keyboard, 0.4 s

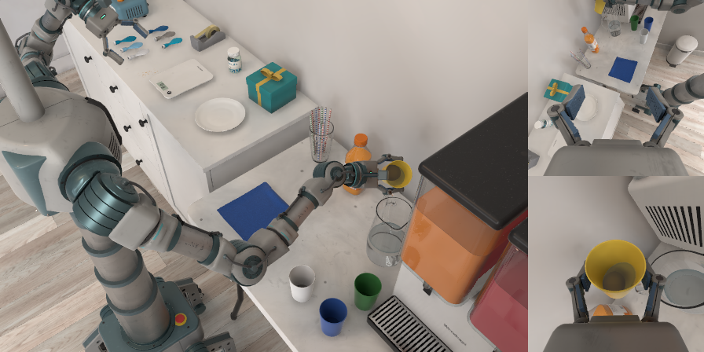R 318 1025 894, 90 34 27, -1 64 -77, 70. L -385 760 1141, 71 63 -31, -53 19 -83, 96. Base. Camera 1318, -4 75 66, 100 5 0

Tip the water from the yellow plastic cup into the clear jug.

R> f12 w1 i16 x11
